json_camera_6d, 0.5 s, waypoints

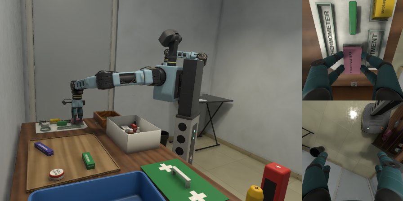R 136 -219 1771, -8 98 19, -48 13 -87, 112, tips 19 -66 131, 19 66 131, -19 66 131, -19 -66 131. L -489 121 1255, -8 98 19, -51 -20 84, 35, tips 19 25 130, 19 -27 131, -19 -26 131, -19 26 131. Base. Camera 439, 8 -98 -19
{"right": {"position": [0.136, -0.219, 1.771], "rotation": [0.874, 0.161, -0.458, -0.479, 0.128, -0.869], "gripper": 0.112, "thumb": [0.019, -0.066, 0.131], "index": [0.019, 0.066, 0.131], "middle": [-0.019, 0.066, 0.131], "ring": [-0.019, -0.066, 0.131]}, "left": {"position": [-0.489, 0.121, 1.255], "rotation": [-0.859, 0.026, -0.512, -0.506, -0.201, 0.839], "gripper": 0.035, "thumb": [0.019, 0.025, 0.130], "index": [0.019, -0.027, 0.131], "middle": [-0.019, -0.026, 0.131], "ring": [-0.019, 0.026, 0.131]}, "base": [0.000, 0.000, 0.000]}

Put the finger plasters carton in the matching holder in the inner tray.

{"right": {"position": [0.136, -0.219, 1.771], "rotation": [0.874, 0.161, -0.458, -0.479, 0.128, -0.868], "gripper": 0.112, "thumb": [0.019, -0.066, 0.131], "index": [0.019, 0.066, 0.131], "middle": [-0.019, 0.066, 0.131], "ring": [-0.019, -0.066, 0.131]}, "left": {"position": [-0.490, 0.129, 1.257], "rotation": [-0.859, 0.026, -0.512, -0.506, -0.202, 0.839], "gripper": 0.021, "thumb": [0.019, 0.010, 0.126], "index": [0.019, -0.003, 0.122], "middle": [-0.019, -0.003, 0.122], "ring": [-0.019, 0.003, 0.123]}, "base": [0.000, 0.000, 0.000]}
